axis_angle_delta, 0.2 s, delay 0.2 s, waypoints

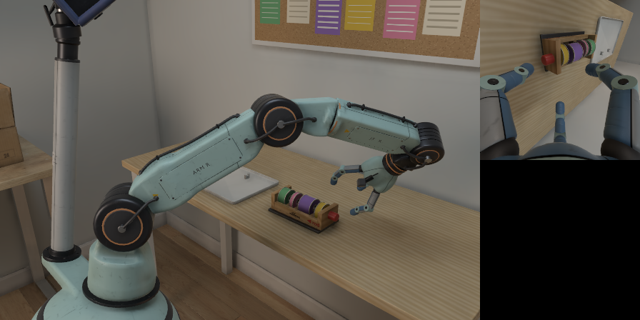R 508 -205 123, -1 69 -73, 51 63 59, 90, tips 0 -54 146, 45 26 146, -45 27 146. Base. Camera -387 -740 629, 63 68 -37, 73 -68 -2

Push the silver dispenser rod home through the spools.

position: 0.0 -1.0 4.8; rotation: 0.95 0.13 0.28 0.2; gripper: 9.0; thumb: 0.0 0.0 0.0; index: 0.0 0.0 0.0; middle: 0.0 0.0 0.0
base: 0.0 0.0 0.0
